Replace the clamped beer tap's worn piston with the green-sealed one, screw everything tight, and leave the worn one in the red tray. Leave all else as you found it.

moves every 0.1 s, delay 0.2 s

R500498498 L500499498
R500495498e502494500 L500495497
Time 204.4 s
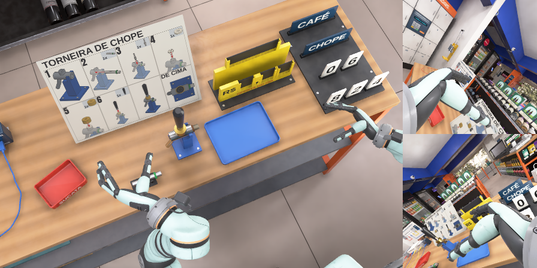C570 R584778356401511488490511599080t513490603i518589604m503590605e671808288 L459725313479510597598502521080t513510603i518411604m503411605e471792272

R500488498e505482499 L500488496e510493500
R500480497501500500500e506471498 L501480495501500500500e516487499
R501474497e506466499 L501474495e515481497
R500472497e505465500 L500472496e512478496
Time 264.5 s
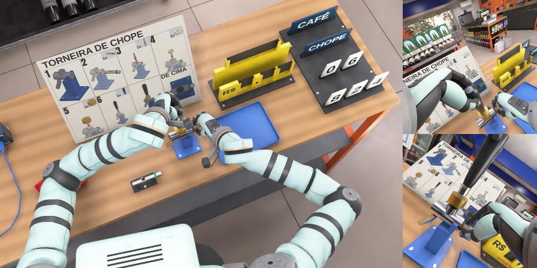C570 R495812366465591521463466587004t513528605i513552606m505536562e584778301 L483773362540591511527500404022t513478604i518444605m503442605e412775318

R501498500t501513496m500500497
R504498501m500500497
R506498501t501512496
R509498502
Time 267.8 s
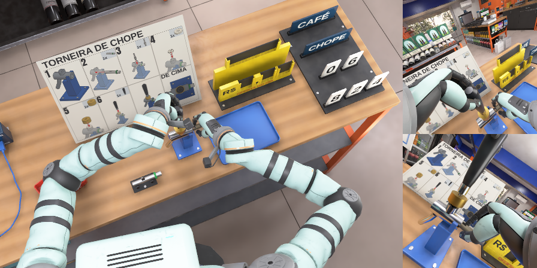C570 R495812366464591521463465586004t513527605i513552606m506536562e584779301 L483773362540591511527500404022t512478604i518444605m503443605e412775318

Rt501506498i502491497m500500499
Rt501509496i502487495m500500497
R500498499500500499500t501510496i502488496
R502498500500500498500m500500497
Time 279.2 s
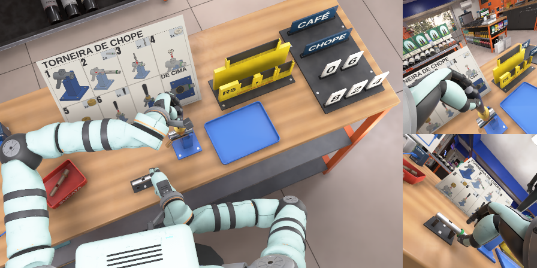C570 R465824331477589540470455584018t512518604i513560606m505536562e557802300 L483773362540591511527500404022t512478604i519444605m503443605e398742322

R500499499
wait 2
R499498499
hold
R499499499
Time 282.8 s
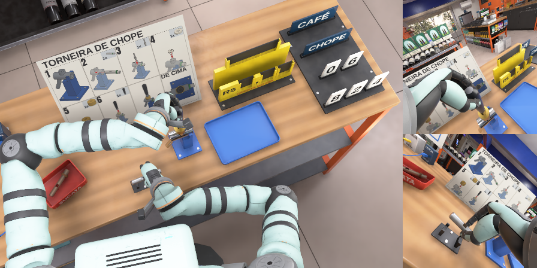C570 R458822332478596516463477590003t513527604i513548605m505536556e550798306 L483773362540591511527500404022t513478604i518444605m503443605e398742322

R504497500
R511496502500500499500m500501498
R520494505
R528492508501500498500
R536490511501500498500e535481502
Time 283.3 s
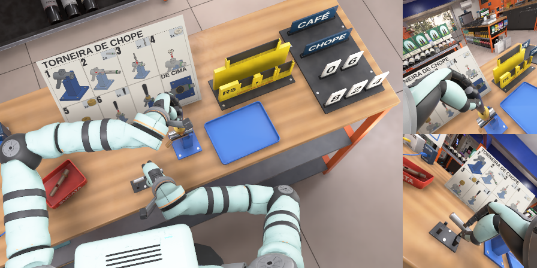C570 R461822333479597515463478590003t513527604i513548605m505537554e555796306 L483773362540591511527500404022t513478604i518444605m503443605e398742322

R541490513500500498500e540475501
R542489514500500497500
R542489515501500497500
R541489516501500497500
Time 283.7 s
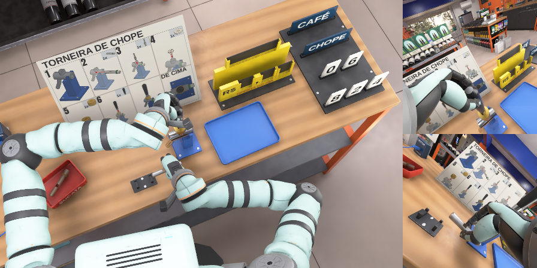C570 R478818339482597516463478590003t513527604i513548605m505538553e571787306 L483773362540591511527500404022t513478604i518444605m503443605e398742322

R541490516500500497500
R540490517500500497500e531468490
R538490519e527468490
R532491523501500498500
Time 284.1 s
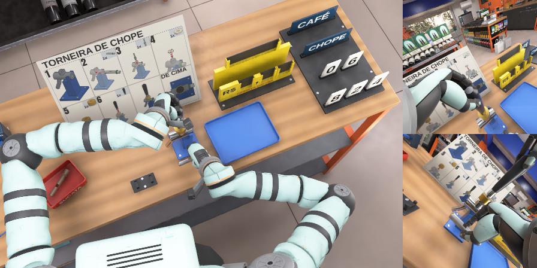C570 R496814346486598517461479590003t513527604i513548605m505538553e586775301 L483773362540591511527500404022t513478604i518444605m503443605e398742322

R524493527501500497500
R511495530
R500497532500501498500
R491498528
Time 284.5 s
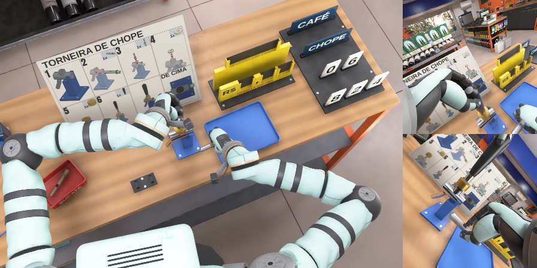C570 R509811357489598518461480590003t513527604i513548605m505538553e591766300 L483773362540591511527500404022t513478604i518444605m503443605e398742322

R486498522501500499500
R488498514
R491498507
R496498502
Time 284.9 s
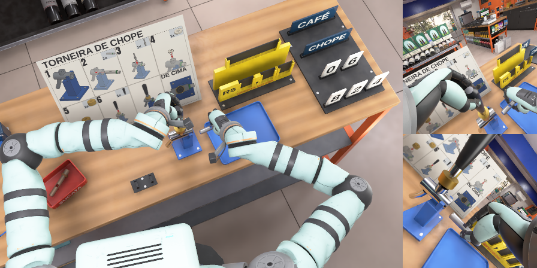C570 R506811369491598517461480590003t513527604i513548605m505538553e585767307 L483773362540591511527500404022t513478604i518444605m503443605e398742322

hold
R499498499
hold
Rt502511497
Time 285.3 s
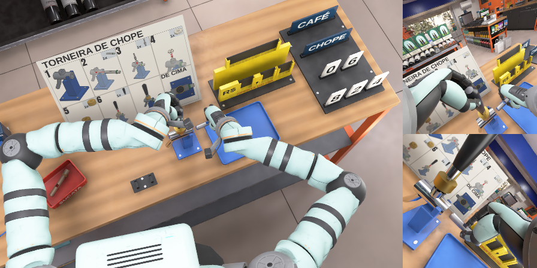C570 R504811371491598518461480590003t513527604i513548605m505538553e584768307 L483773362540591511527500404022t513478604i518444605m503443605e398742322

hold
R499498498500501498500
R497499498499503494500
R496499499498505492500
R495498500498506492500
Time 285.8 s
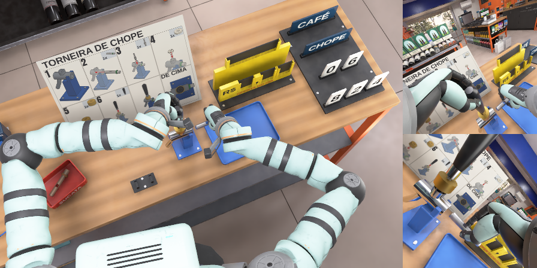C570 R504811371493598518461481590003t513527604i513548605m505538553e582768309 L483773362540591511527500404022t513478604i518444605m503443605e398742322

R496498499499504494500
hold
hold
hold
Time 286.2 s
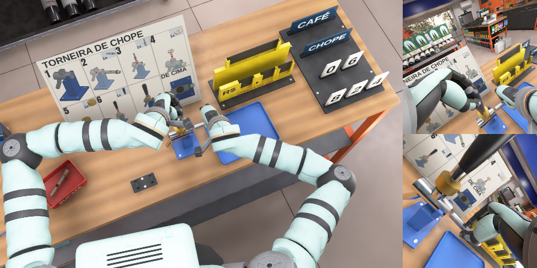C570 R503812371504599515466487593003t513527604i513548605m505538553e578767312 L483773362540591511527500404022t513478604i518444605m503443605e398742322

R498498498500499499500
R496498497501499498500
R495498497501499499500
R494498497
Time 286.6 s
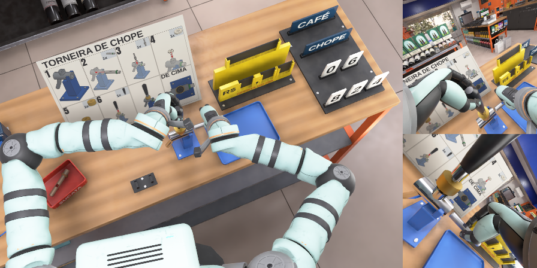C570 R503812370505599516465487593003t513527604i513548605m505538553e578767313 L483773362540591511527500404022t513478604i518444605m503443605e398742322

R494498497
R496498497
R498498497
R499498498
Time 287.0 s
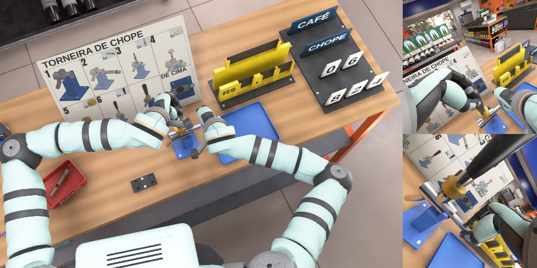C570 R501812370505599516464487592003t513527604i513548605m505538553e576768313 L483773362540591511527500404022t513478604i518444605m503443605e398742322

hold
hold
R498498498
R495498497
R492498496
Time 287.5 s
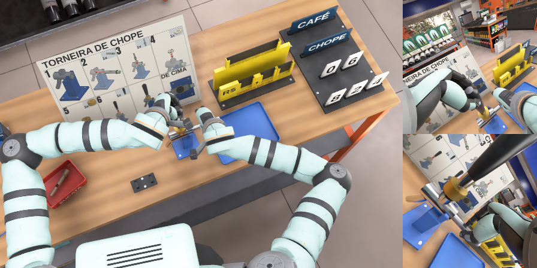C570 R500812369505599516464487592003t513527604i513548605m505538553e576768313 L483773362540591511527500404022t513478604i518444605m503443605e398742322

R490498495
R490498494
R490498494t501509498i501493498e493499505
R492498496t500503499i500497499
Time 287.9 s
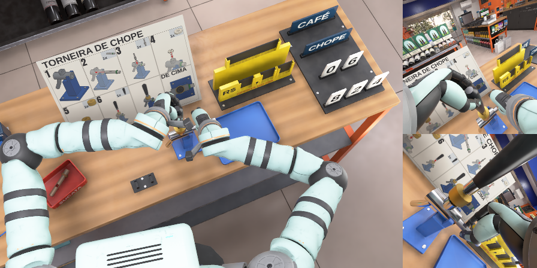C570 R496811368505599516464487592003t513527604i513548605m505538553e574769315 L483773362540591511527500404022t513478604i518444605m503443605e398742322

R494498497t500499500i500501500 Lt499489498
Rt500498500
Rt500498500i500502500
Rt500498500i500502500
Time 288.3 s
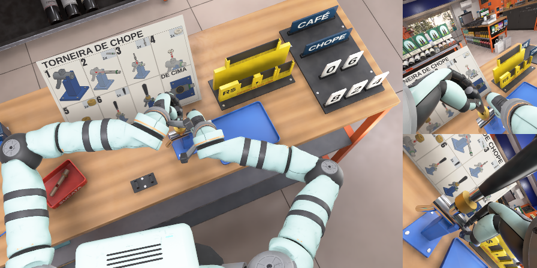C570 R494812367505599516464487592006t513525604i513549606m505538553e572769316 L483773362540591511527500404022t512478605i518445605m503443605e398742322

Rt500495500i499507500m500500501
Rt500494500i499509500m500499504
R500499499t500496500m500499503 Lt501489497
R505499500501499505500m500499506
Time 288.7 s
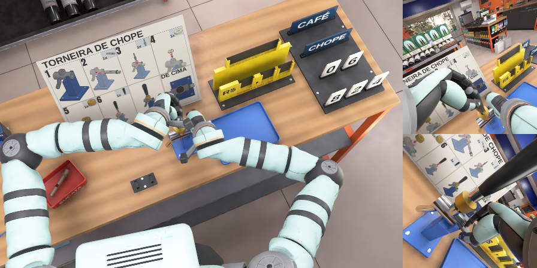C570 R494811367505599516464487592012t513521604i513555606m505537554e572769316 L483773362540591511527500404022t511478605i518445605m503443605e398742322

R511499501502497511500
R518500503503495519500m500501504
R522501505504494524500m500501503
R520501504504494520500m500500502
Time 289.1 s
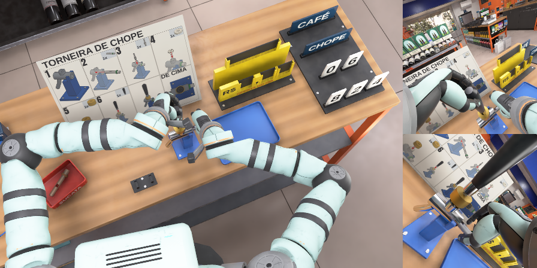C570 R498812368488598518463479591016t513519604i512560606m505536560e581770309 L483773362540591511527500404022t511478604i518444605m503443605e398742322

R514500503504496514500
R507499501502498508500m500500501
hold
hold
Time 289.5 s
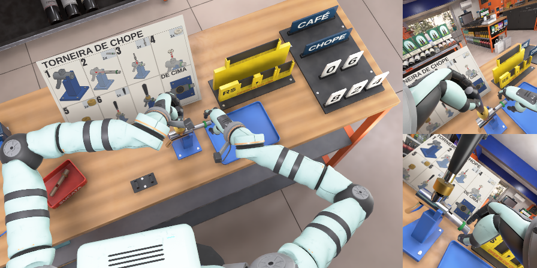C570 R504812370466592521464466587016t513519604i512560606m505536562e589771300 L483773362540591511527500404022t511478604i518444605m503443605e398742322

hold
Lt502489497
hold
R499499499497500500500t500505500i501493500
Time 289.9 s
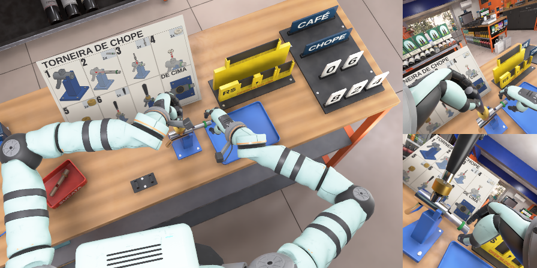C570 R504812370465591521464466587016t513519604i512560606m506537562e589771300 L483773362540591511527500404022t512478604i518444605m503443605e398742322

R499499500491500499500
R499499500491501499500i501493499
Rt500504500i501493499
R499498498499500500500t500504500i500494500
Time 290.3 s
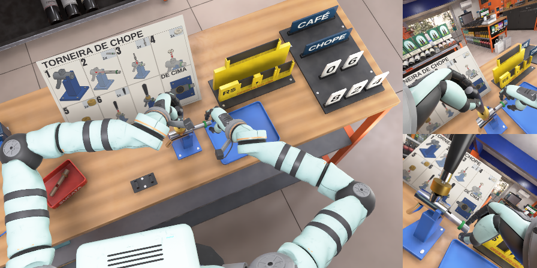C570 R504812370466593513464475590009t513523604i513553606m506537562e589768303 L483773362540591511527500404022t512478604i518444605m503443605e398742322

Ri499500500
Rt500504500
Rt500502499i501494498
Rt500506498i502488497m500500499
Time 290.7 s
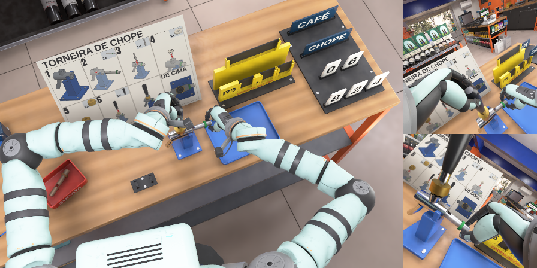C570 R504812370466593512464475590006t513526605i513553606m505537562e589767303 L483773362540591511527500404022t512478604i518444605m503443605e398742322

Rt501509497i503484496m500500497
R499499499501500500500t501511497i503485495
R499498498503500500500i502486495m500500497
R498497497506499500500m500500497
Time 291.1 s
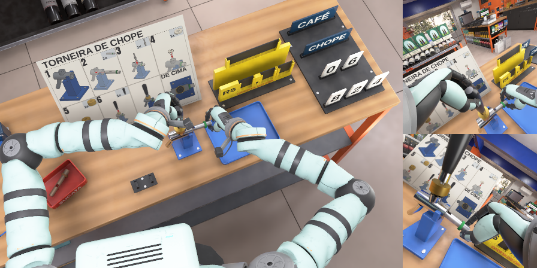C570 R504812370466593513464475590004t513527604i514550606m506537560e589768303 L483773362540591511527500404022t512478604i518444605m503443605e398742322

R498496496510499501500
R497496496511499501500m500500497
R496496496510500501500
R493497496507500501500
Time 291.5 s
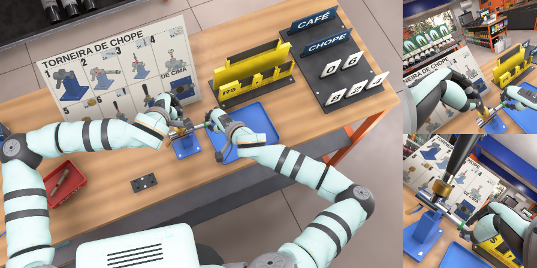C570 R504812370465591523463464586004t513526604i513549606m506537557e589773299 L483773362540591511527500404022t512478604i518444605m503443605e398742322

R490498495504500500500t500512496m500500498
R488498494
R487499493e493504504
R488499494t501512496m500501498
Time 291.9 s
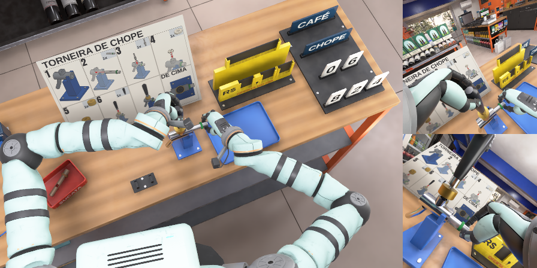C570 R500811368465589530464458583004t513526604i513549606m506537555e588778298 L483773362540591511527500404022t512478604i518444605m503443605e398742322

R490498494
R492499495
R494499496
R495498496
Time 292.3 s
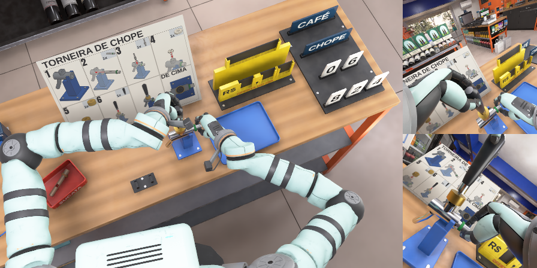C570 R496811367465589530464458583004t513527604i513550606m506538553e585780299 L483773362540591511527500404022t512478604i518444605m503443605e398742322

R496498497
hold
R498498497
hold
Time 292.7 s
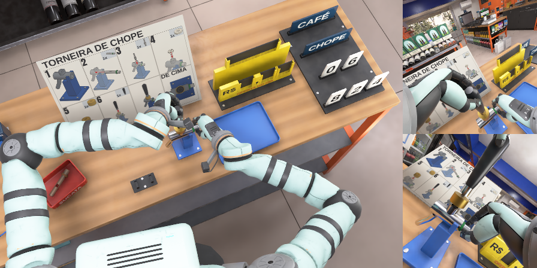C570 R495811366465589530464458583004t512527604i513550606m506538553e584780299 L483773362540591511527500404022t512478604i518444605m503443605e398742322

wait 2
L498499498
L498500498
L499501498
L499502498
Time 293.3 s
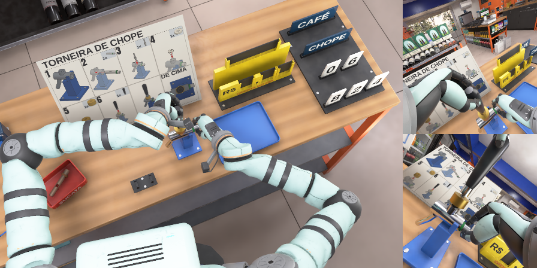C570 R495811366465589530464458583004t512527604i513550606m506538553e584780299 L483773362540591511527500404022t512478604i518444605m503443605e398742322

L499502498
L499502498
L498502498
L498502498
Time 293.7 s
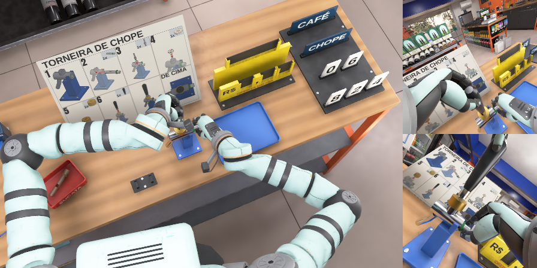C570 R495811366465589530464458583004t512527604i513550606m506538553e584780299 L483775362540591511527500404022t513478604i518444605m503443605e398743322

Rt503511497 L499501498
hold
hold
hold
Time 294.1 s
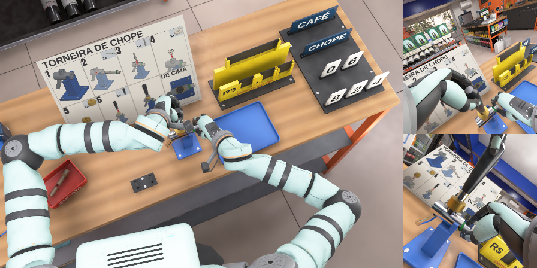C570 R495811366465589530464458583004t512527604i513550606m506538553e584780299 L483776362540591511527500404022t513478604i518444605m503443605e398744322

R499498498
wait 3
Rt502509497i502488496 L499499498t501490498i499505499m501504499
Rt501504499i501495499 Lt500496500i500502500m500502500
R498498498t500499500i500501500 Lt500501500i500499500m500499500
Rt500499500i500501500 Lt500501500i500499500
Rt500498500i500501500 Lt500502500i500498500m500498500
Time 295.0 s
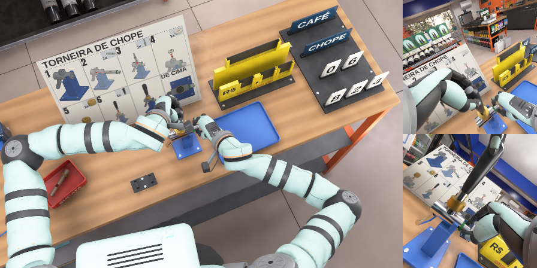C570 R495811366465589530464458583005t512527604i513551606m506538553e584780299 L483777362540591511527500404023t512479605i518444605m503443605e398744322

Rt500498500i500502500 Lt500502500i500498500m500498500
Rt500495500i499504499m500500501 Lt500504500i500495500m500495500
Rt501495500i500507499m500501503 Lt500505500i500494500m500495500
Ri500505499m500499505
